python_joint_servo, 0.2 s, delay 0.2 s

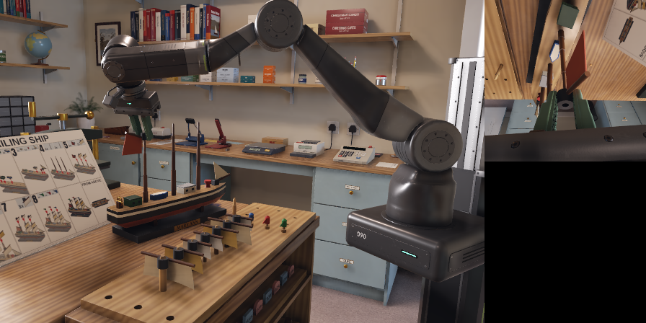R joints 33 61 35 -26 91 -71, 553 -502 274, -33 -30 -89, 65 -76 2, 19. Torso joints 488. Base. Camera 927 534 403, -55 -82 -18, -83 55 3
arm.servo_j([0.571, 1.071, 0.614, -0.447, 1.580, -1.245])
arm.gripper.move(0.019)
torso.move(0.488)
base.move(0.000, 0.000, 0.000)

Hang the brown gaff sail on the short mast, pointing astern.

arm.servo_j([0.571, 1.095, 0.664, -0.447, 1.513, -1.213])
arm.gripper.move(0.013)
